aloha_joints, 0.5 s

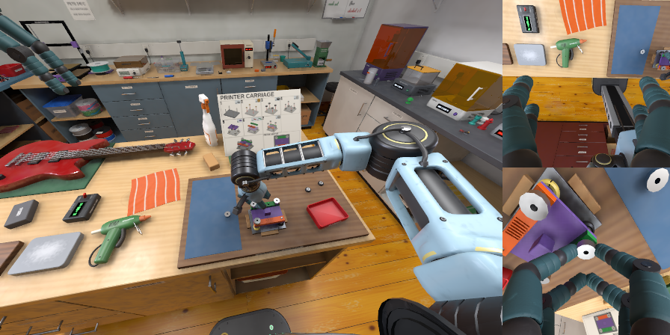R joints 93 26 -105 106 -106 85 -147, 460 -87 953, 22 -19 -96, 64 77 0, 15, tips 19 -15 130, 19 15 131, -19 6 127, -19 -6 127. L joints 153 29 -139 59 -42 111 -75, 476 304 1351, 0 0 -100, 0 -100 0, 112, tips 19 66 131, 19 -66 131, -19 -66 131, -19 66 131. Torso joints 745. Base. Head -10 45. Camera 134 -13 1448, 69 -12 -71, -17 -98 0
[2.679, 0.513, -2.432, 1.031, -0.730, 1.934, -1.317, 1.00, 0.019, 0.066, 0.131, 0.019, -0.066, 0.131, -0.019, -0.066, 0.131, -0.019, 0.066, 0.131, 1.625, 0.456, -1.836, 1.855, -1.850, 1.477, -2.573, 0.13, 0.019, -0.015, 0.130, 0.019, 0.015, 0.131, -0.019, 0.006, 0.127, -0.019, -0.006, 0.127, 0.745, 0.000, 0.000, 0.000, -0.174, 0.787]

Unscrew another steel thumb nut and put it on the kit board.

[2.679, 0.513, -2.433, 1.031, -0.730, 1.933, -1.317, 1.00, 0.019, 0.066, 0.131, 0.019, -0.066, 0.131, -0.019, -0.066, 0.131, -0.019, 0.066, 0.131, 1.642, 0.512, -1.855, 1.919, -1.894, 1.377, -2.893, 0.00, 0.018, -0.003, 0.125, 0.019, -0.006, 0.121, -0.019, -0.004, 0.122, -0.019, 0.003, 0.123, 0.745, 0.000, 0.000, 0.000, -0.174, 0.787]
